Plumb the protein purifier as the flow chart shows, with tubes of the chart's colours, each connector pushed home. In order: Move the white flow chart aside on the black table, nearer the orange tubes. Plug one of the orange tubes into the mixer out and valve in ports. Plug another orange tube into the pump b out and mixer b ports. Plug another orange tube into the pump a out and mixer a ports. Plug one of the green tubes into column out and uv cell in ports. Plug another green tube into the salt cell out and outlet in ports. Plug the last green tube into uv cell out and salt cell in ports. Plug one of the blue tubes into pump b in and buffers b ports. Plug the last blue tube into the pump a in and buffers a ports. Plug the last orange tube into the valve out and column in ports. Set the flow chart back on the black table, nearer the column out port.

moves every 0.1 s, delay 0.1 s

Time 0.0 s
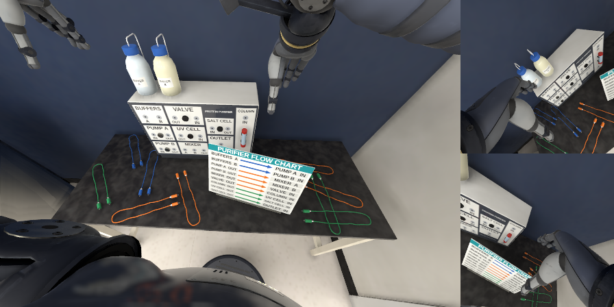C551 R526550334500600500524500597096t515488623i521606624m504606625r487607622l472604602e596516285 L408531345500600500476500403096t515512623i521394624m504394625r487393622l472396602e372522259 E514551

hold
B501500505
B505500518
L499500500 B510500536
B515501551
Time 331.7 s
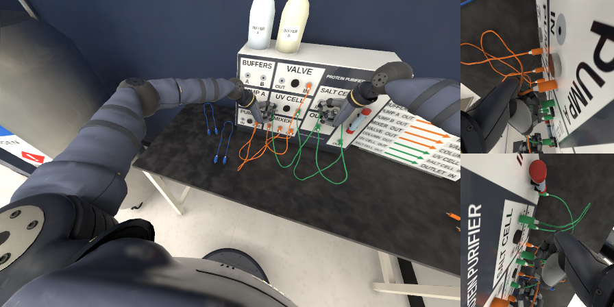C552 R583592372441548565545586477000t517537606i519553608m507545562r490542556l478542551e618546269 L550604388598507516505401516000t515461605i519449608m507455563r490457556l478458551e442556337 E521552

Lt504493497i502508495
hold
hold
Li502508495
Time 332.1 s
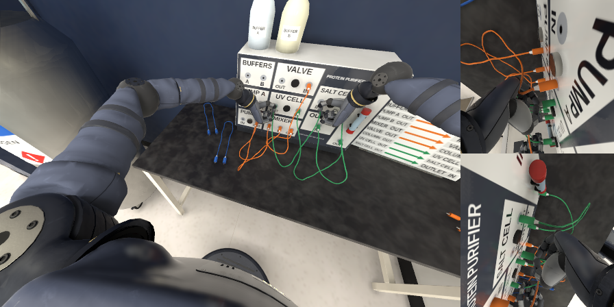C552 R583592373441548565545586477000t517537606i519553608m507545562r490542556l478542551e618546269 L550604388599507516505401516000t515461606i519450608m507455563r490457556l478458551e442556337 E521552

hold
hold
R501499501 Lt503492496
R502498503
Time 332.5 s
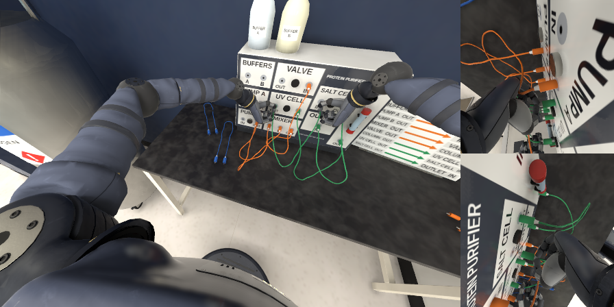C552 R583592373441548565545586477000t517537606i519553608m507545562r490542556l478542551e618546269 L550604388599508515505401516000t515461606i519450608m507455563r490457556l478458551e442556337 E521552

R501498505
R501498504
R502498503
R503496502
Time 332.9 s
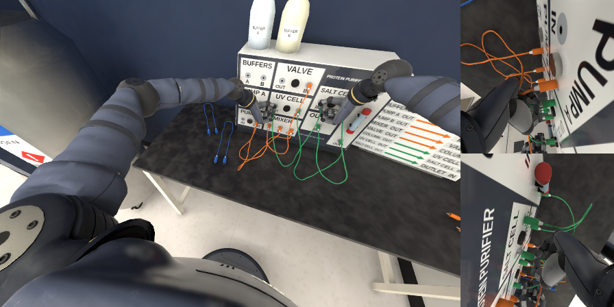C552 R584591375441548565545586477000t517537606i519553608m507545562r490542556l478542551e617546270 L550604388599507515505401516000t515461606i519450608m507455563r490457556l478458551e442556337 E521552

R503496503
R503497505
R504498511
R506499517
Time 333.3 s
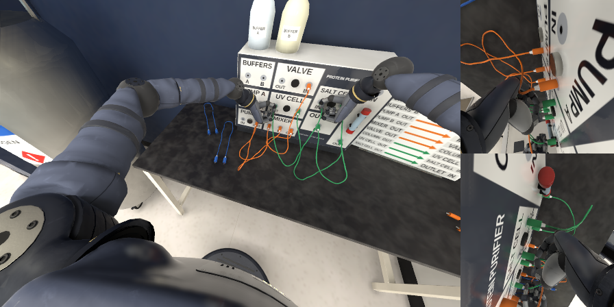C552 R585591377441548564545586477000t516537606i519553608m507545562r490542556l478542551e615546273 L550604388598507516505401516000t516461606i519450608m507455563r490457556l478458551e443556337 E521552

R506498516
Lt502495498i501506496
R505499507 Lt502496498i501505496m500500502r500501501l500501501
R503499503 L500502500r500501502l501501502
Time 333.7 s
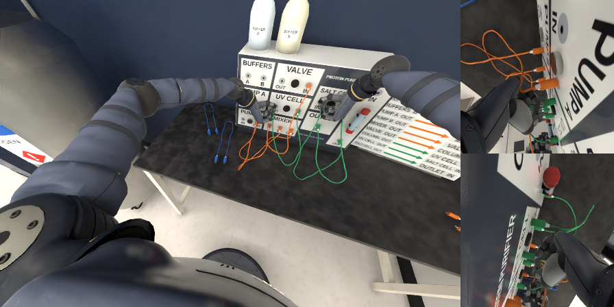C552 R586591379441548565545586477000t516537606i519553608m507545562r490542556l478542551e614547275 L550603389599507516505401516000t516461606i519450608m507455563r490457556l478458551e443557338 E521552

R501499499 Lm500501503
R500500494 L500501499r500501502l501501502
R499500494 Li501505497m500500502
hold
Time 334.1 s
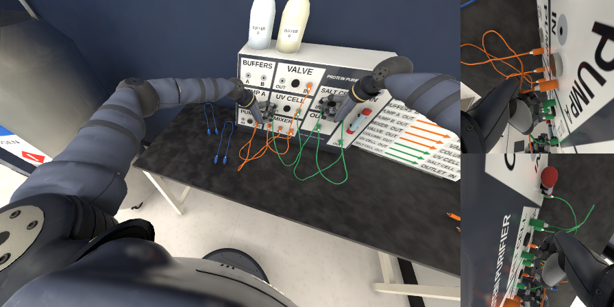C552 R585591376441548565545586477000t517537607i519552608m507545562r490542556l478542551e616546271 L550604388599508515505401516000t516461606i519450608m507456566r490458559l479460554e442556337 E521552

Lt502496499m500500499r500500499l500499499
R499499497
Rr499501500 Li501504497
Rt501504497i501498497m500499503r500500501l500499501 Lt502501500i500499499m499500501r500500501l501500501
R500499497t500494501i499510500m500499506r500499504l501499504 L499499499t501509501i498488500m500502504r500500503l500500502
R501498496t499487500i498518500m500498508r500498508l500499505 L498499499t501514499i498480500m500500507r500501504l501502505
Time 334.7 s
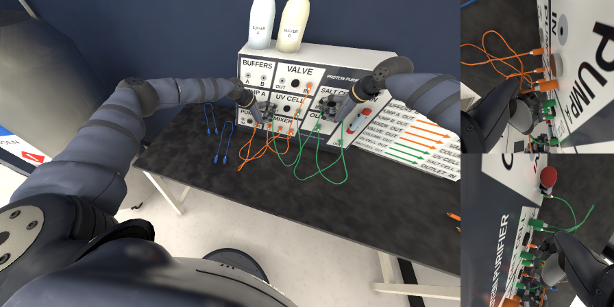C552 R585591376441548565545586477000t518536606i519554607m507544565r490542558l478541553e616546272 L550604388598508516505401516000t516464606i519446608m506457567r490458560l479459554e442556337 E521552

R503498496t498486501i497518501m500499508r500499505l500499504 L497500499t501516501i498480499m500500506l500501504
R506495493t499489501m499500506 L489500499t500510501i499489499m499499505r500500502l500500503
R511492488t499496499r500500502l500500502 L479501497501501500500t500504501i499496500r500500502l500500502
R518485478t500499499 L468503490507507498500r500500502e466502494
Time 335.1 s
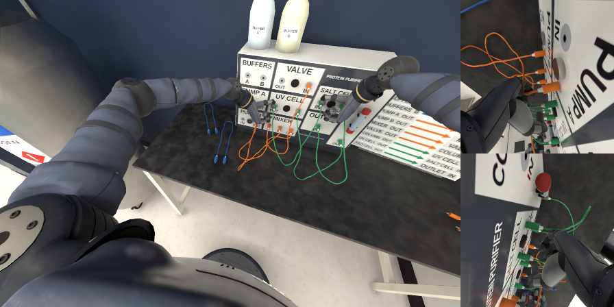C552 R588589373441548565545587477021t516522607i517572608m506543574r490541563l478540557e618545268 L545604387599508515505401515021t517478607i517428607m506457574r490459563l478460558e437556336 E521552

R523479468500499501500m500500501r500500502 L460507481514514495500t500500499r500500502
R522475458500498502500r500500502l501500501 L458513474520522493500r500500502l500500501
R516475449500498503500 L462516472525527492500
R507475445501497504500r500499501 L467518476527528492500r500501501
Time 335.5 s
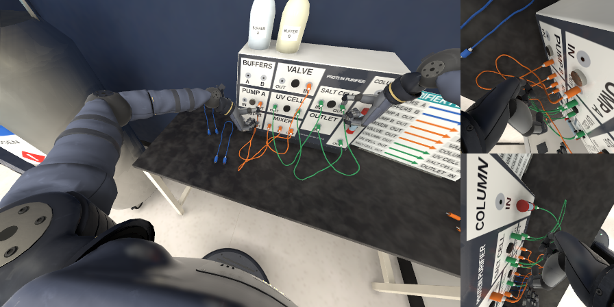C552 R597579356439546564543588478021t517522606i517572608m506543574r490541566l478540559e629543252 L529609377599498487497401488021t517478606i517428608m506456574r490459566l478461559e419565330 E521552

R500477443501497505500l500499501 L471518480528529491500
R494476443502496506500 L473518485529530491500
R490476444502495506500e512499450 L473519489529530490500
R489474446502494507500 L474519493529531490500
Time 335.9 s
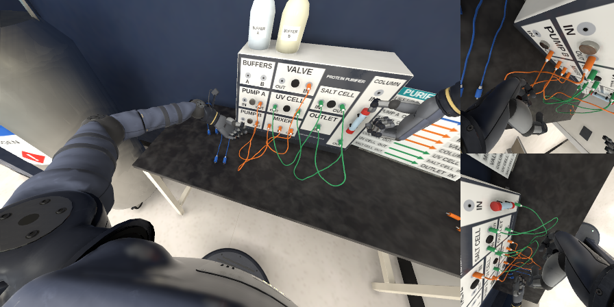C552 R595568332433539563537591483021t517522606i517572608m506543574r490540566l478539559e636543230 L516616368584500446472415455021t517478606i517428608m506456574r490460566l478461560e414578325 E521552

R491473449503494508500 L475519497530532490500e516514503
R494475455503494507500 L476518501531532490500e522509507
R496479463503495506500 L477518503531532490500
R496484472502496505500 L477518503530532490500
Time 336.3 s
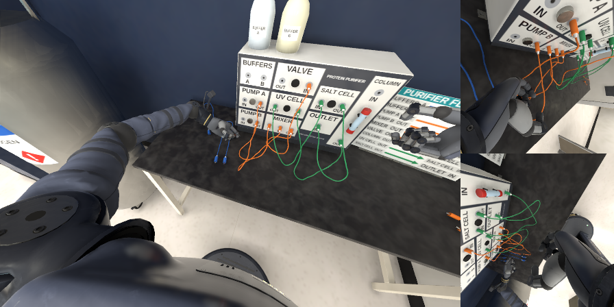C552 R592558312425530559529595489021t517522606i517572608m506543574r490540566l478539559e638545213 L504625367553522418437445445021t517478606i517428608m506456574r490460566l478461560e423582327 E521552

R496489480502497503500 L476518503530532490500
R497494490501498502500 L476517503530532490500
R499498497 L476517501530532490500
L476517499530532490500
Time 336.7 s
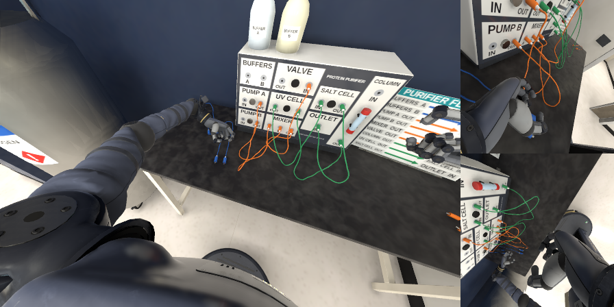C552 R591554307422526558526596492021t517522606i517572608m506543574r490540566l478539559e638546208 L492634368519554418409478465021t517478606i517428608m506456574r490460566l478461560e434583330 E521552

R500500500 L477517496529531490500
L480515495526528491500e488495498
L484513494522523492500
L491513495515515494500
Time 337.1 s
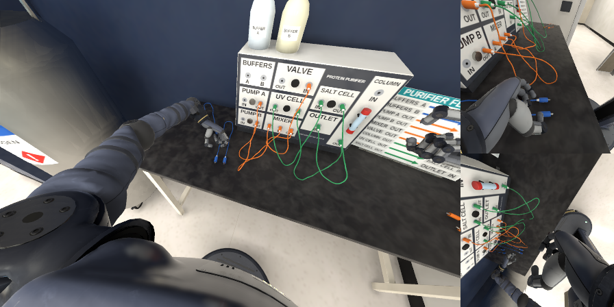C552 R591554307422526557526596492021t517522606i517572608m506543574r490540566l478539559e638546208 L483642367498580441400498500021t517478606i517428608m506456574r490460566l478461560e430582329 E521552

L496514497508508497500
L499510499
L500504501501501500500
hold
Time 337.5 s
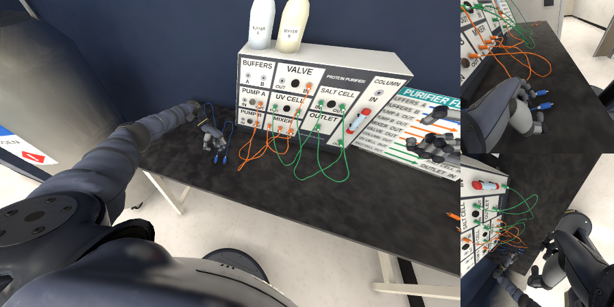C552 R591555307422526557526596492021t517522606i517572608m506543574r490540566l478539559e638546208 L482646366496585447400500507021t517478606i517428608m506456574r490460566l478461560e429583329 E521552

L500499500
hold
hold
hold
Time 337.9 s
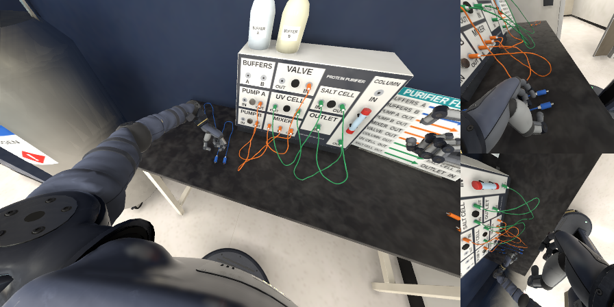C552 R591555307422526557526596492021t517522606i517572608m506543574r490540566l478539559e638546208 L482646366496585447400500507021t517478606i517428608m506456574r490460566l478461560e430583329 E521552

hold
hold
Lt500499500i500501500
L502503499t500495500i500505500
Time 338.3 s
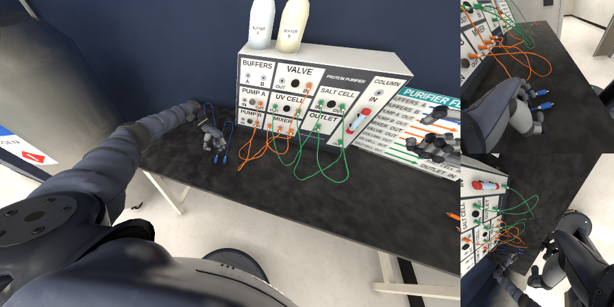C552 R591555307422526557526596492021t517522606i517572608m506543574r490540566l478539559e638546208 L482646366496585447400500507021t517478606i517428608m506456574r490460566l478461560e430583329 E521552

L505508499
L506514498i500505500
L506518498i501505500
L504519499i501505500
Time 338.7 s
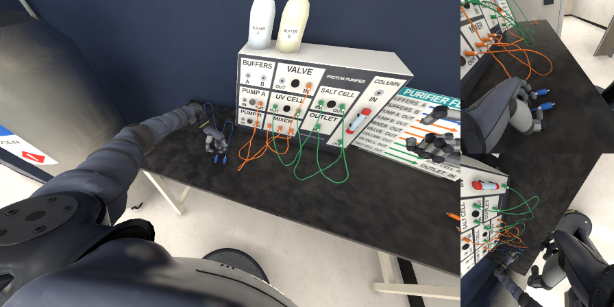C552 R591555307422526557526596492021t517522606i517572608m506543574r490540566l478539559e638546208 L484651366496585447400500507013t517473606i517434608m506456574r490460566l478461560e433586329 E521552

L503517499t501498500i501505500
L501513499t500497500i500505500
L500509500t500496500i500505500
Lt500496500i500505500
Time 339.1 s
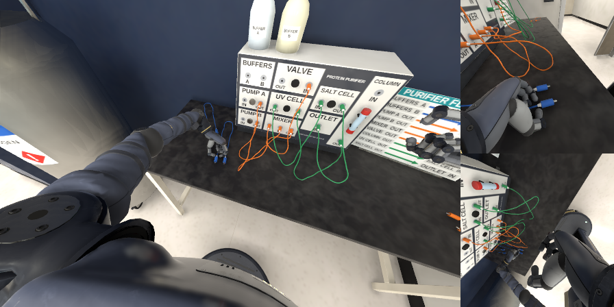C552 R591554307422526557526596492021t517522606i517572608m506543574r490540566l478539559e638546208 L485656366496585447400500507008t518471606i518439608m506457574r490460566l478461560e438588328 E521552

L499504500t500496500i501505500
Lt500496500i501505500
Lt499496500i500505500
Li500505500
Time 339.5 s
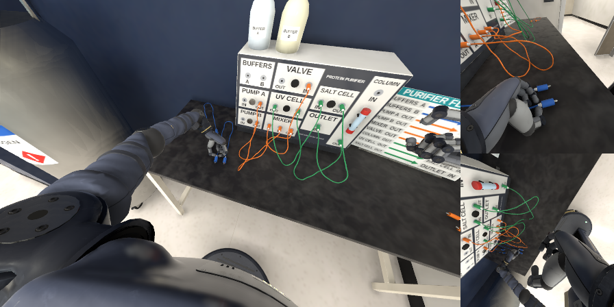C552 R591555307422526557526596492021t517522606i517572608m506543574r490540566l478539559e638546208 L485657366496585447400500507001t519467606i519445608m506457574r490460566l478461560e438588329 E521552

L499503499t499496500i500505500
L499500499
L499496499t499499499i500501499
L499491499t500496497i501505497m500500498r500499498l501500498
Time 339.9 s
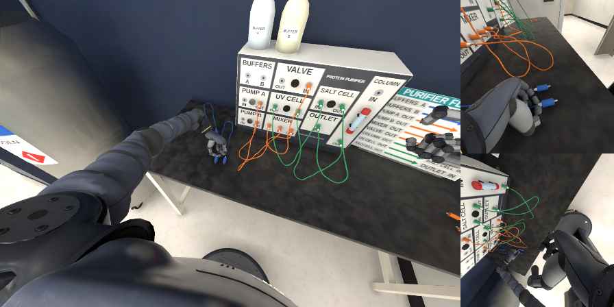C552 R591555307422526557526596492021t517522606i517572608m506543574r490540566l478539559e638546208 L485656366496585447400500507000t518465607i519447608m506457574r490460566l478461560e437588328 E521552

L500487500t500494497i501506496m500500497r500500497
L500490500t500497498i501504498m500500497r500500497l501500497
Lt500497499m500500497r500500497
Lm500500497r500500497l500500498
